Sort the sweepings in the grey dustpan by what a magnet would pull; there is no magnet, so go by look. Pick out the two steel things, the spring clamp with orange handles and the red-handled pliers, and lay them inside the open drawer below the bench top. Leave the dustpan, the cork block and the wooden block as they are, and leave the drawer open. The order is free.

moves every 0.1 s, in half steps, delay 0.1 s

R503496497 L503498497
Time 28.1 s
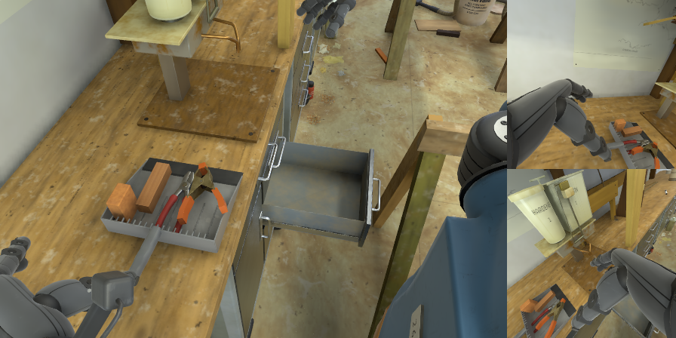C549 R526586409434567466475523594096t517487622i529606624m506607625r482607621e635582388 L449590294503568573597515483096t517513622i529394624m506393625r482393621e475622205

R498500493502496499500t500506502i499494501m500494500r501494500
R491506487507490498500t500511502i499489501m500488500r501488500
R480512481512484495500t500512501i499488501m500488500r501488500
R473518475516478492500t500512500i499488500m500488500r501489500
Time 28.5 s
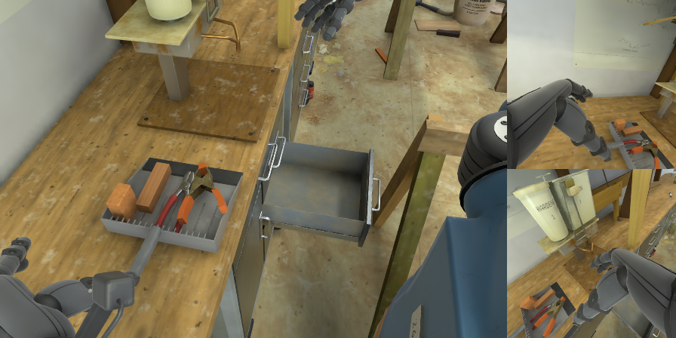C549 R524588407438570465469519593082t517498624i528595625m506596625r483596621e633582390 L449590294503568573597515483096t517513622i529394624m506393625r482393621e475622205

R468522470518472492500t500510500i499488500m500488500r501488500
R465524467518470492500t500511500i499489500m500488500r501489500
R465526467520470493500t500512500i499489500m500488500r501488500
R465526467520468493500t500511500i500495500m500490500r501494500
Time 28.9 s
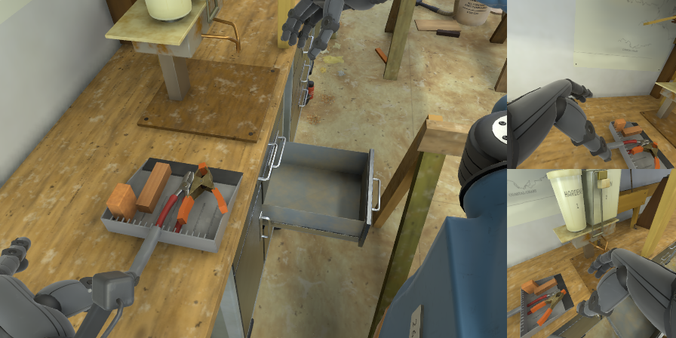C549 R517594401450579463450509586054t517511624i527581625m506582625r484582621e627582395 L449590294503568573597515483096t517513622i529394624m506393625r482393621e475622205

R467526467520468493500t500503500i500495500m500495500r500495500
R467526467518468494500t500502500i500497500m500497500r500496500
R465528467518468494500t500499500i500499500m500499500
R465528467517466496500t500506499i500497499m500497499
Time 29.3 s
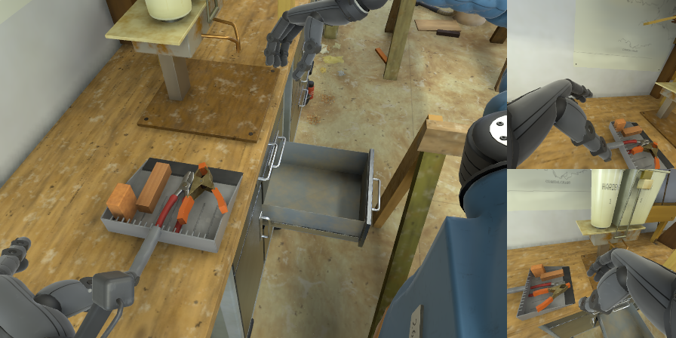C549 R509601394464586464430500572044t517516624i526576625m506576625r485576621e619583400 L449590294503568573597515483096t517513622i529394624m506393625r482393621e475622205

R467528467517466496500t500502500i500499500m500499500
R467528467517468498500t500504500i500497500m500499500
R467530467517466498500t499500500i500500501m500501500
R469530468517466498500
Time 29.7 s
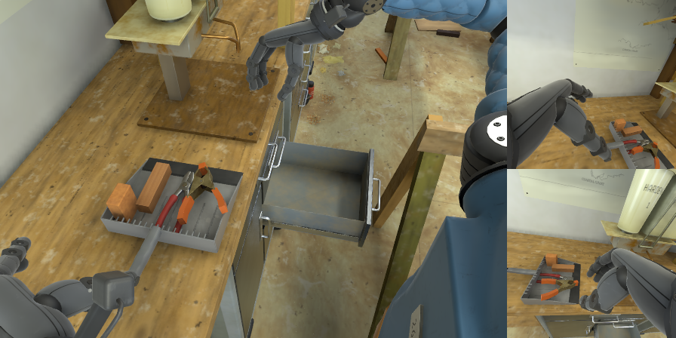C549 R502608388475591468414494551038t517519624i526574625m506574624r485575621e610585404 L449590294503568573597515483096t517513622i529394624m506393625r482393621e475622205

R469530468516466500500t500499500i500501500
R469530468515466499500
R468530470515466499500
R468530470514464501500
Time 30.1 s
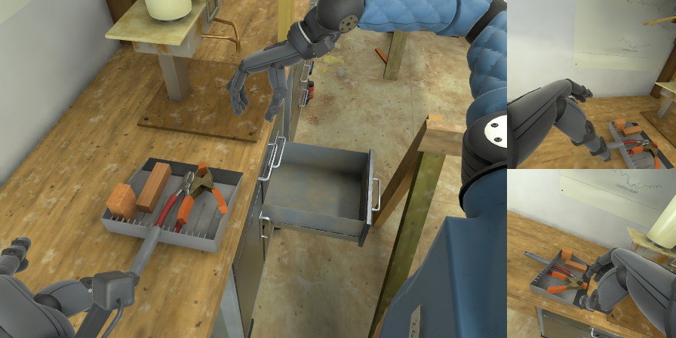C549 R495615382483595473404490526040t517519624i526575625m506575624r485575621e601588408 L449590294503568573597515483096t517513622i529394624m506393625r482393621e475622205

R469530468514464503500
R471532468512466503500
R470532470512466501500
R470532470512464503500
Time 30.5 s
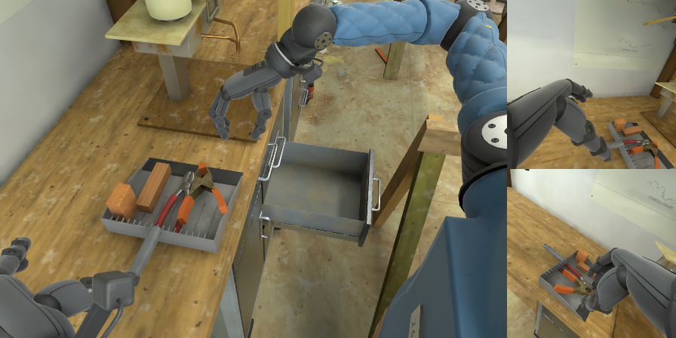C549 R488623375489597479401488498040t517519624i526575625m506575624r485575621e591592410 L449590294503568573597515483096t517513622i529394624m506393625r482393621e475622205

R473532469512464503500
R472530471510464502500
R474530471510464502500
R476528473509466504500
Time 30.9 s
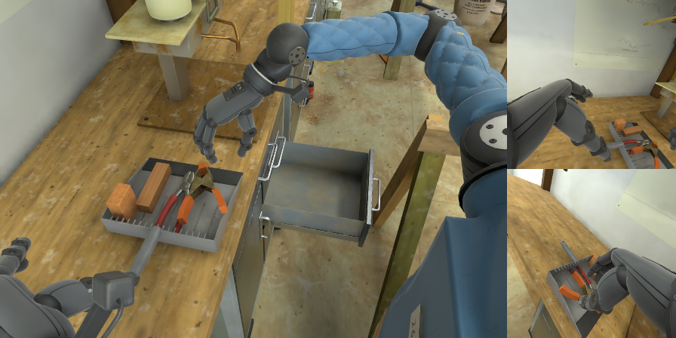C549 R481631370492598484406487469040t517519624i526575625m506575624r485575621e580597411 L449590294503568573597515483096t517513622i529394624m506393625r482393621e475622205

R481522479507474504500
R488514483506482501500e471506499
R495508488504490501500
hold
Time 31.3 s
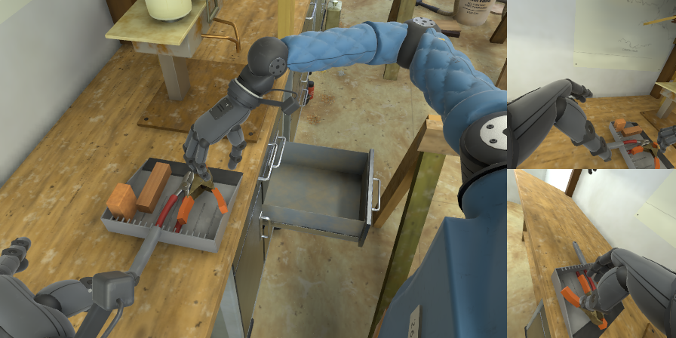C549 R478635366493599487412488455040t517519624i526575625m506575624r485575621e574599410 L449590294503568573597515483096t517513622i529394624m506393625r482393621e475622205

hold
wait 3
R501494496
hold
R503494497
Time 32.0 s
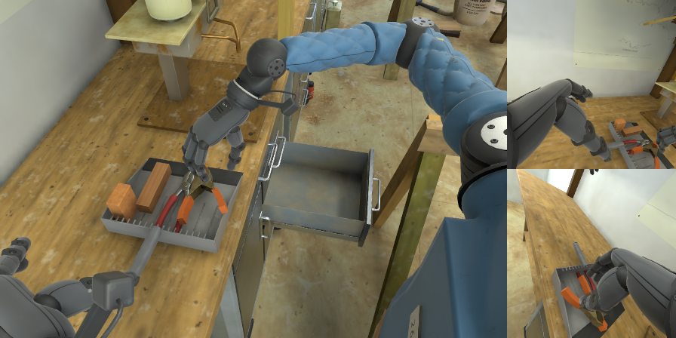C549 R478635366493599487412487455040t517519624i526575625m506575624r485575621e574599410 L449590294503568573597515483096t517513622i529394624m506393625r482393621e475622205

hold
hold
hold
R499510496502500492500t500502500i500498500r500498500
R495526497504500484500t500506499i500496499m500499500
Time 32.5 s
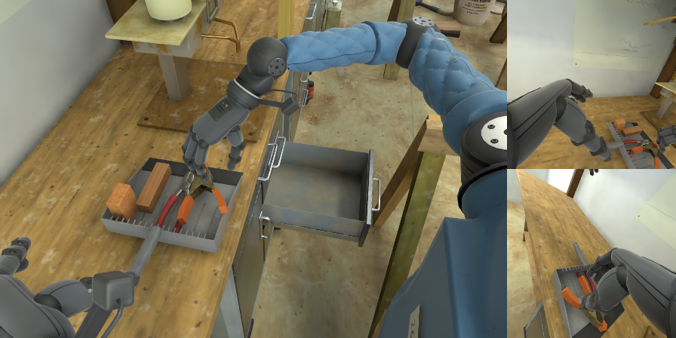C549 R478635366493599487411488455040t517519624i526575625m506575624r485575621e573599410 L449590294503568573597515483096t517513622i529394624m506393625r482393621e475622205

R489544495504498476500t500502500i500499500m500500501
R489556495505498472500t500505499i500497499m500498500
R491564496506500477500t500498500i500501500
R495562497504500484500
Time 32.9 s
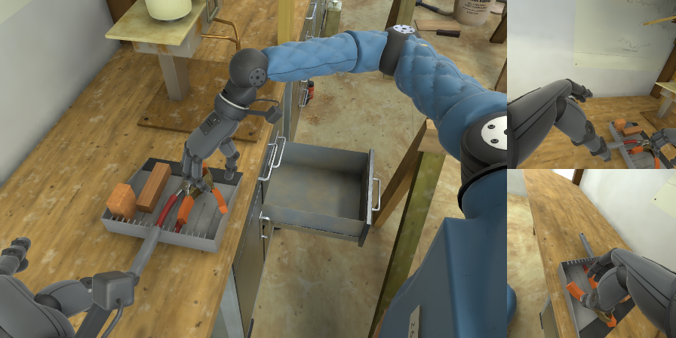C549 R476646366511599490411505454033t517523623i526572624m506574625r485573621e563604408 L449590294503568573597515483096t517513622i529394624m506393625r482393621e475622205

R500552498502500492500 L503496497
R502536499
R502518499
hold
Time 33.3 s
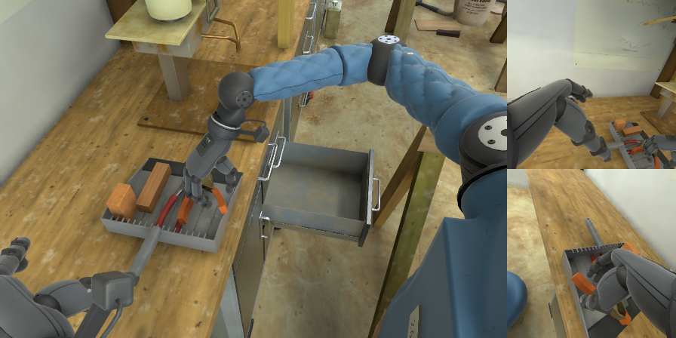C549 R476656366517598491412511454036t517521623i526573624m506573624r485573621e561607408 L449590294503568573597515483096t517513622i529394624m506393625r482393621e475622205

hold
hold
Rt500504500i500496500m500496500r500494500
hold
Ri500496500m500496500r500494500
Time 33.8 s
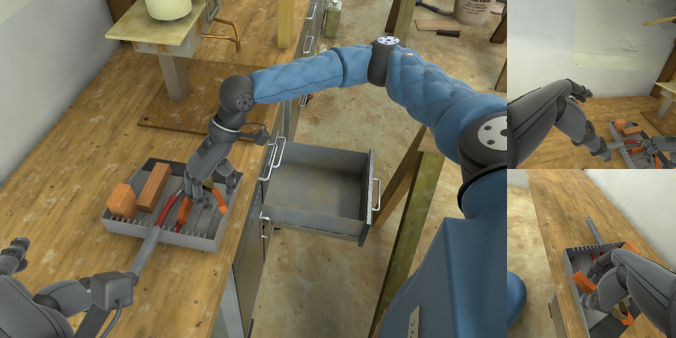C549 R476657366516598491412511454030t517523623i526570624m506570624r485569621e561607408 L449590294503568573597515483096t517513622i529394624m506393625r482393621e475622205

Rt500503500i500496500m500496500r501494500
R501498496t500503500i500496500m500496500r501494500
Ri500496500m500496500r501494500
Rt500503500i500496500m500496500r501494500
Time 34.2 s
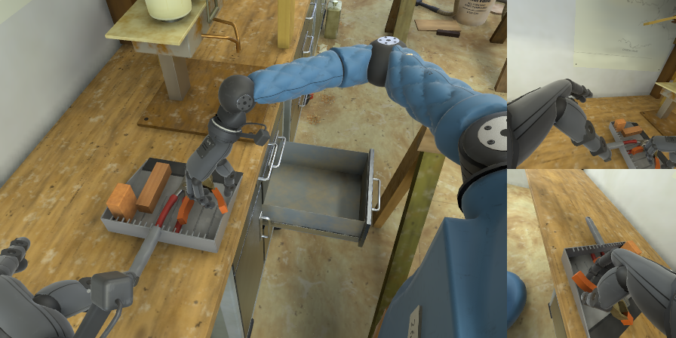C549 R476657366516598491412511454023t517526623i525565624m506566624r486562621e561607408 L449590294503568573597515483096t517513622i529394624m506393625r482393621e475622205

Rt500503500i500496500m500496500r501494500
Rt500503500i500496500m500496500r501494500
R502496499t500504500i500496500m500496500r501494500
Rt500504500i500496500m500496500r500495499
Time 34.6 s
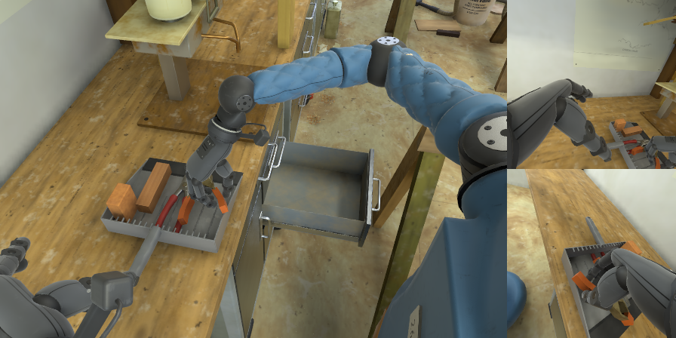C549 R476657366516598491412511454015t517529623i525561624m506561624r487555622e561607408 L449590294503568573597515483096t517513622i529394624m506393625r482393621e475622205

Rt500499500i500496500m500495500r500499499
Ri500495500m500495500
Ri500495500m500495500
Ri500495500m500499500
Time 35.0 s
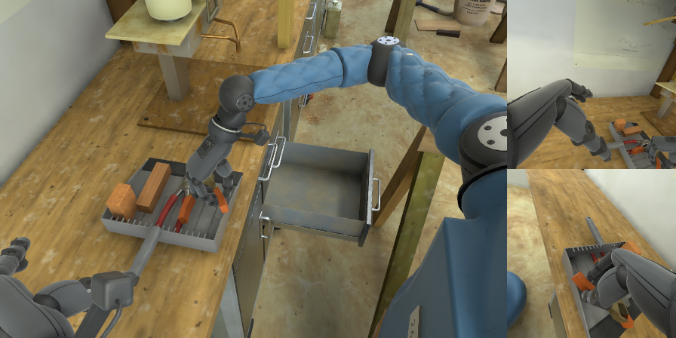C549 R476657366516598491412511454011t517528624i524556625m506555625r487554621e561607408 L449590294503568573597515483096t517513622i529394624m506393625r482393621e475622205

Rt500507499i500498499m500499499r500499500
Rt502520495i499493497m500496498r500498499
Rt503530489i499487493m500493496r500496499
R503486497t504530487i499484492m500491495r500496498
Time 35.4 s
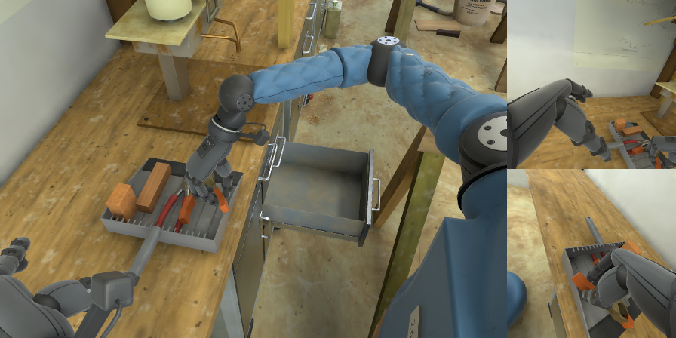C549 R476657366516598491412511454008t517531623i524555625m506555624r487554621e561607408 L449590294503568573597515483096t517513622i529394624m506393625r482393621e475622205

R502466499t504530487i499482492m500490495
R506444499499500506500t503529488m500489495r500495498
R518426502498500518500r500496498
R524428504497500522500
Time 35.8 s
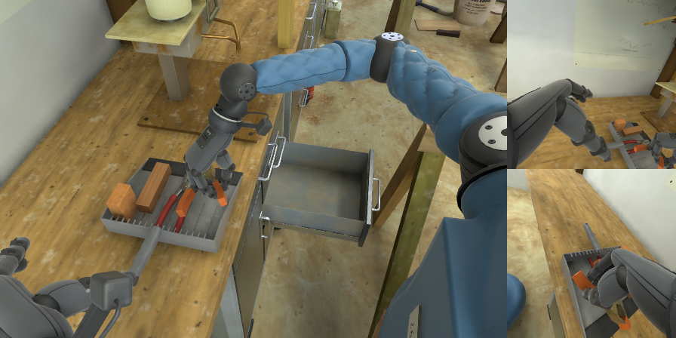C549 R477646366511599490411505454007t517532623i524555625m506555625r487553620e565603409 L448590294503568573597515483096t517513622i529394624m506393625r482393621e475622205

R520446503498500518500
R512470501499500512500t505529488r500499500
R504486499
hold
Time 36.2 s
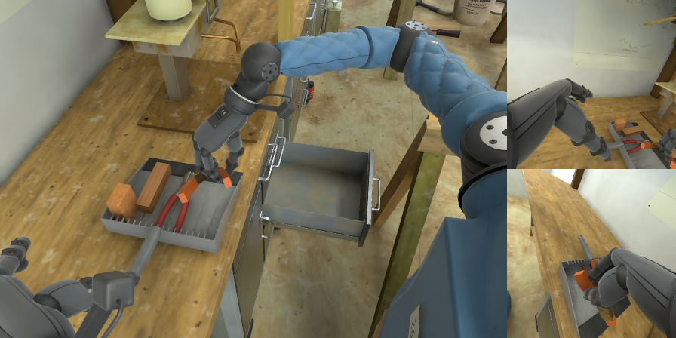C549 R480639367501599489411496454007t516532623i524555625m506556625r487550619e572601410 L449590294503568573597515483096t517513622i529394624m506393625r482393621e475622205

hold
hold
R510492509499506504500
R519486523499514506500
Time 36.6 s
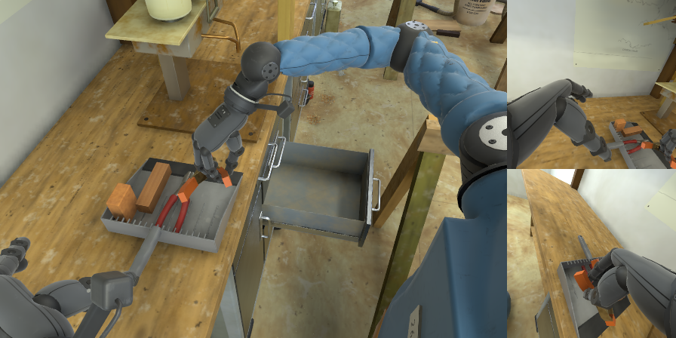C549 R480639368500599489410495456007t516532623i524555625m506556625r487550619e573600410 L449590294503568573597515483096t517513622i529394624m506393625r482393621e475622205

R531478541498522510500
R537474552497530514500
R541472559498534516500m500487493r500499500
R545472560501534515500
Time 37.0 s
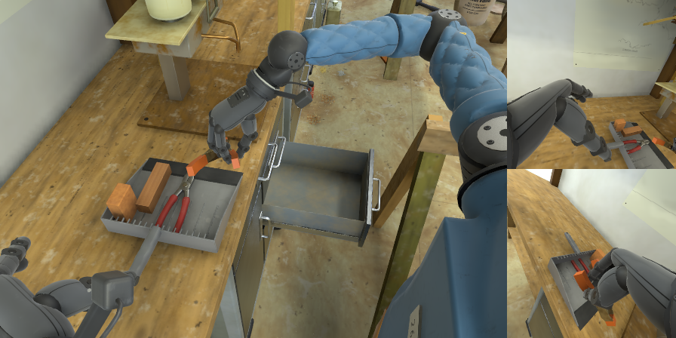C549 R487634379488599488404486476007t516532623i524555625m506556625r487550620e590594410 L449590294503568573597515482096t517513622i529394624m506393625r482393621e475622205

R547474561501534515500
R546476563502534515500
R547478561503536513500
R547478561505536514500e567472471
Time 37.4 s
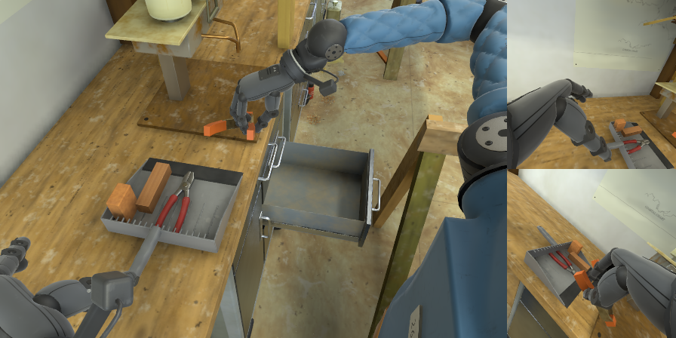C549 R496629394475597494403475501007t516532623i524555625m506556625r487550620e608584405 L449590294503568573597515483096t517513622i529394624m506393625r482393621e475622205

R549482561507536512500t506529488i498481491r500499500
R549484559509534513500
R550486558512534511500
R552486558512536509500
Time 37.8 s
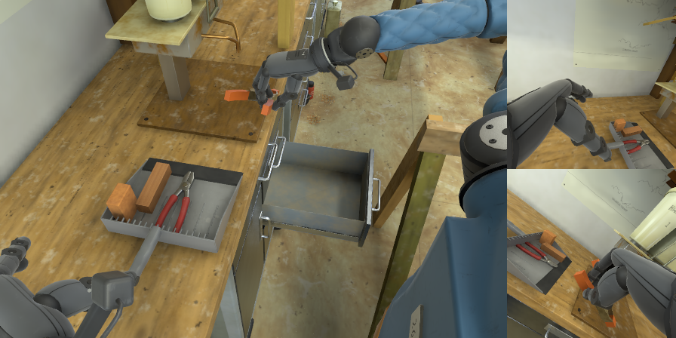C549 R506627408466594507409466525007t516532623i524555625m506556625r487549620e622580398 L449590294503568573597515482096t517513622i529394624m506393625r482393621e475622205

R550488558512536509500r500499499
R550492558515534508500
R550494556517534508500e532532479
R551494554517534506500e527536482
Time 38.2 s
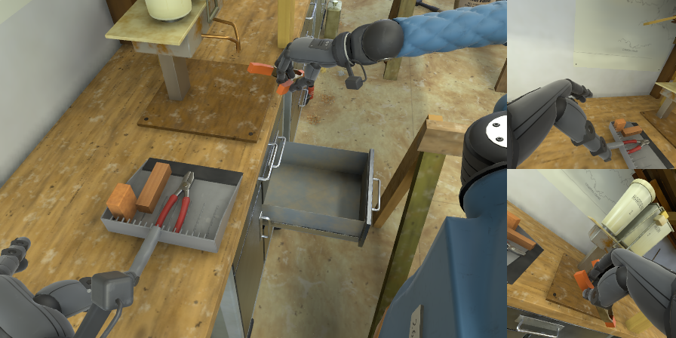C549 R517625422465590526421456544007t516532623i524555625m506556625r487548619e631583392 L449590294503568573597515483096t517513622i529394624m506393625r482393621e475622205

R551496554517534504500
R551498554520534503500t506528488
R549502551520534503500
R548502549520534503500
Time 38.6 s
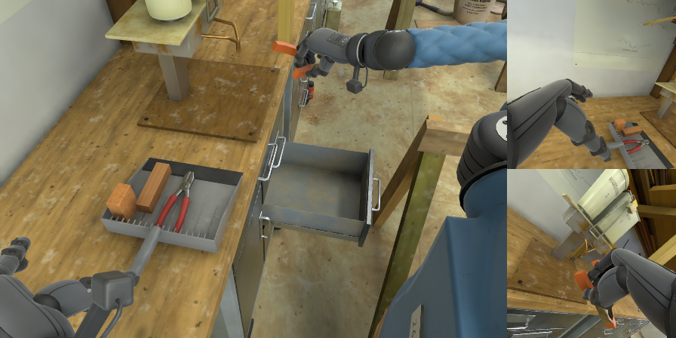C549 R528626435471584546436447556007t517532623i524555625m506555625r487548619e635590389 L449590294503568573597515483096t517513622i529394624m506393625r482393621e475622205

R550504549522532501500
R550506549523532499500
R548506547521532497500
R546506546521532497500
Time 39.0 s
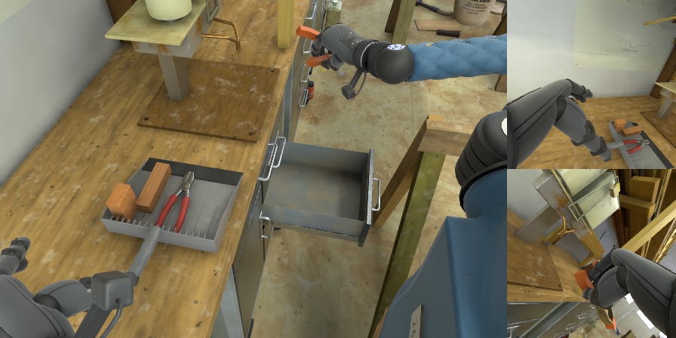C549 R539627447485575564450438561007t517532623i524555625m506555625r487548619e636594388 L449590294503568573597515483096t517513622i529394624m506393625r482393621e475622204

R546508546523532499500
R546508546523532499500
R544508546521530497500
R539506541519526498500e482514516
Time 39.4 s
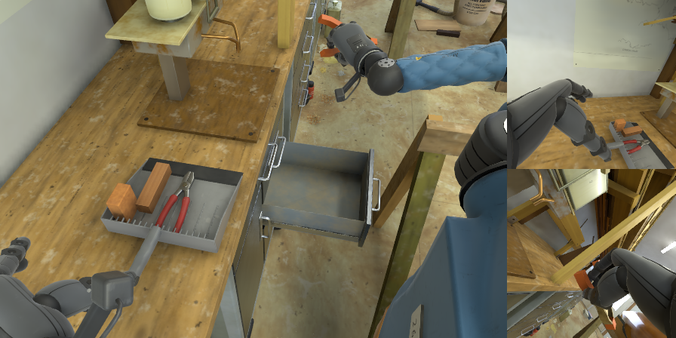C549 R549630458502564577464429560007t517532623i524555625m506555625r487548619e632596391 L449590294503568573597515483096t517513622i529394624m506393625r482393621e475622204

R530504530515520499500
R522502520509514498500
R512500509504508499500
hold
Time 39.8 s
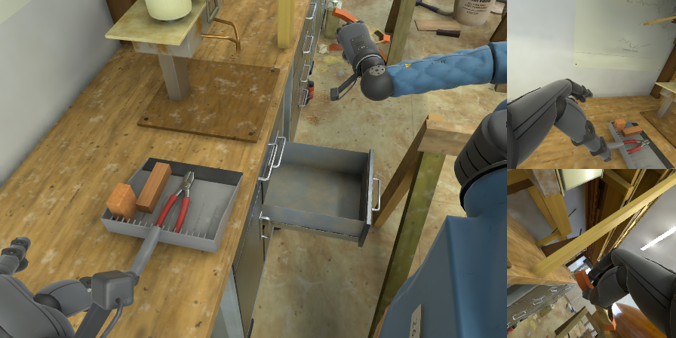C549 R554631464511558581471424558007t517532623i524555625m506555625r487548619e630598393 L449590294503568573597515483096t517513622i529394624m506393625r482393621e475622204

hold
R503496497500500498500
R501498496
R501502496e495496505 L503496497e495502505
R501506496 Le492504506
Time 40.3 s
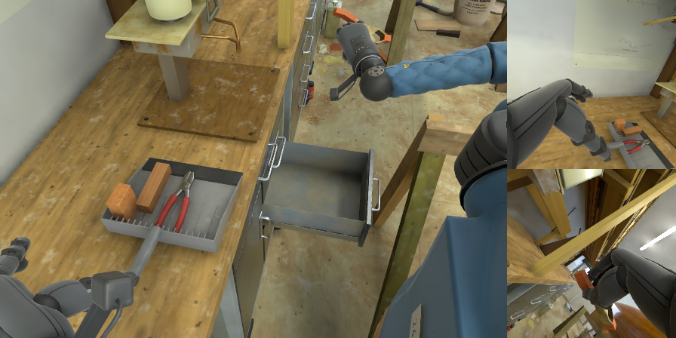C549 R554631464512558581470424558007t517532623i524555625m506555625r487548619e629598393 L449590294503568573597515483096t517513622i529394624m506393625r482393621e475622205

R500512498e493502504 L500496498e492504508
R502514499e492502506 Le490502508
R503520497e491508504 Le489506510
R501524496e491514504 Le487508511
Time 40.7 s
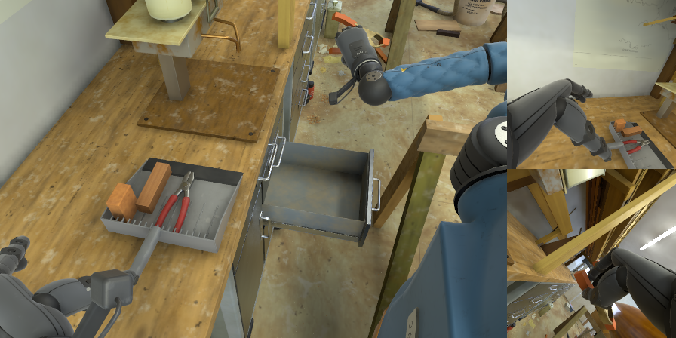C549 R554635464512558581470424558007t517532623i524555625m506555625r487548619e628599394 L449590294503568573597515483096t517513622i529394624m506393625r482393621e472624206

R500526498e491518504 Le485506513
R500530498e491520502 L503496497e485508513
R501532496t505528489e491522502 L503494497e484508515
R503534497e491524502 Le484508515
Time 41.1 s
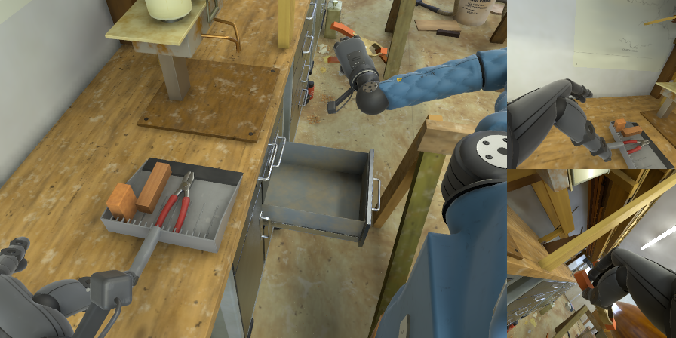C549 R554642464512558581470424558007t517532623i524555625m506555625r487548619e627603394 L449589294503568573597515483096t517513622i529394624m506393625r482393621e469625209

R503536497e489524502 Le484508515
R501538496e489526503 Le484508515
R500540498e487526503 Le484506515
R502540499e487526503 Le484506515
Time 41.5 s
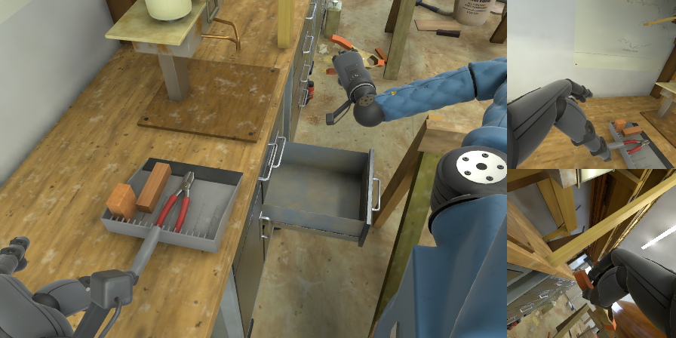C549 R554651464512558581470424558007t517532623i524555625m506555625r487548619e625608394 L449589294503568573597515483096t517513622i529394624m506393625r482393621e466627212

R502538499e489528502 Le484508515
R501534496e490530500 Le484508515
R501536496e490530500 Le484508515
R502538499e490530500 Le486506515
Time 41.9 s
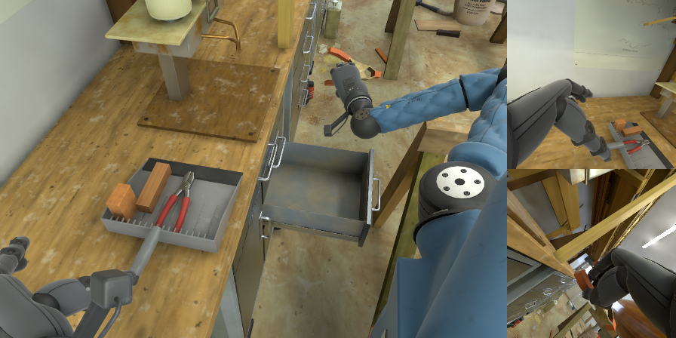C549 R554661464512558581470424558007t517532623i524555625m506555625r487548619e623615394 L449589294503568573597515482096t517513622i529394624m506393625r482393621e462628215

R502536499t504528489m500487492e490528500 L503498497e486506513
R503534497e490528500 Le486506513
R501532496e490528498 Le488508516
R500528498e491528496 Le488506516
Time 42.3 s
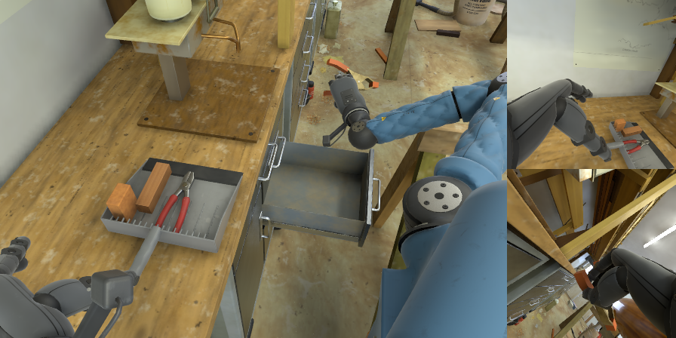C549 R554670464512558581470424558007t517532623i524555625m506554624r487548619e621621393 L449589294503568573597515483096t517513622i529394624m506393625r482393621e459629218

R502524499e493526496 Le488506514
R503520497e492520498 Le491506510
R503516497e492514500 L503498497e494504507
R503514497e491512502 Le495506505
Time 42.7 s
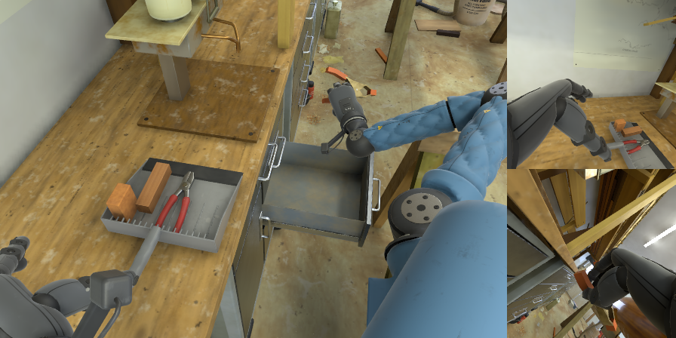C549 R554675464512558581470424558007t517532623i524555625m506554624r487548619e620625392 L449589294503568573597515482096t517513622i529394624m506393625r482393621e457630221

R503510497e491508502 L500500498
R500506498
hold
R502498499
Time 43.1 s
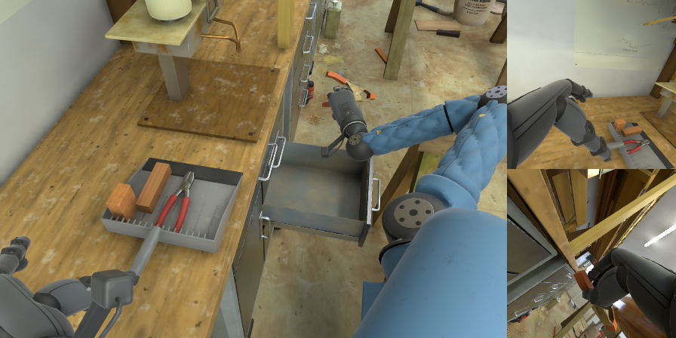C549 R554678464512558581470424558007t517532623i524555625m506554624r487548619e620626392 L449589294503568573597515482096t517513622i529394624m506393625r482393621e457630221

R503498497
hold
hold
R500514500496502501500
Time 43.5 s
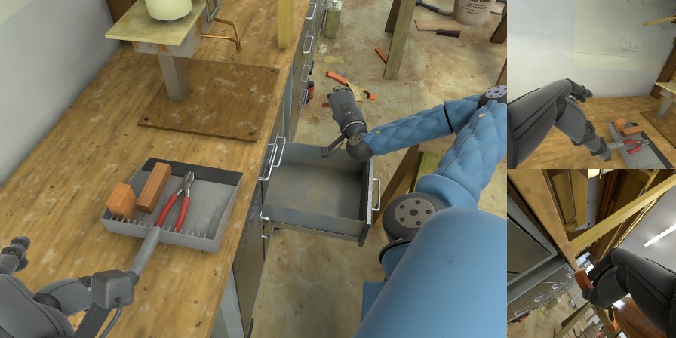C549 R554678464512558581470424558007t517532623i524555625m506554624r487548619e620626392 L449590294503568573597515482096t517513622i529394624m506393625r482393621e457630221

R500536502487506501500
R499560506482508500500
R498576508475510500500
R498588510471512499500
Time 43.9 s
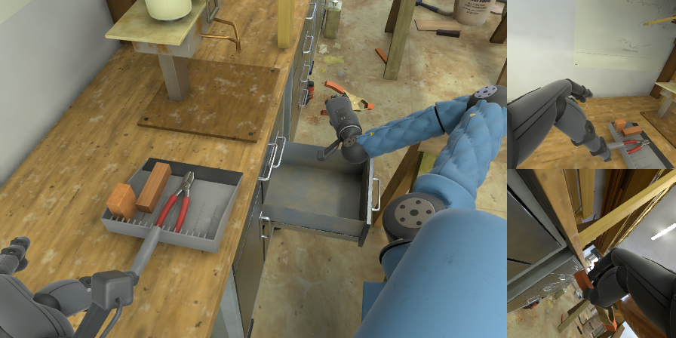C549 R554691465516568571474433570007t517532623i524555625m506554624r487548619e615629397 L449590294503568573597515482096t517513622i529394624m506393625r482393621e457630221

R498592510469514499500
R498594510469514501500
R498594510469514501500
R498596510469514499500
